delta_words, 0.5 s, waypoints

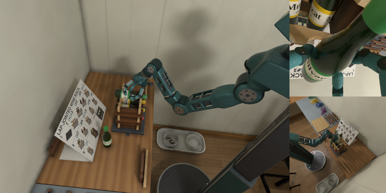R -22 732 732, -54 77 -34, 1 -41 -91, 47, tips 0 -48 152, 21 12 149, -19 11 149. Base. Camera 1026, 7 71 70, 100 -10 0

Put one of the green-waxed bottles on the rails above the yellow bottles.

R right 1 down 7 tipaway 0 close 15t500543483i483474485m505478493 B500500500
